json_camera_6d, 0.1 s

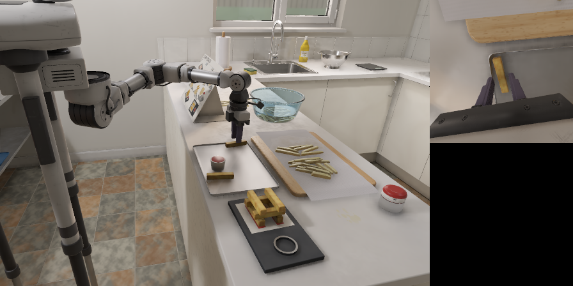R 85 -21 1173, -3 89 45, 36 43 -83, 32. Base. Camera 542, 3 -89 -45
{"arm": {"position": [0.085, -0.021, 1.173], "rotation": [0.931, -0.143, 0.336, 0.365, 0.428, -0.827], "gripper": 0.032}, "base": [0.000, 0.000, 0.000]}

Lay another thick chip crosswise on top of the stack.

{"arm": {"position": [0.084, -0.008, 1.180], "rotation": [0.931, -0.144, 0.336, 0.364, 0.427, -0.828], "gripper": 0.029}, "base": [0.000, 0.000, 0.000]}
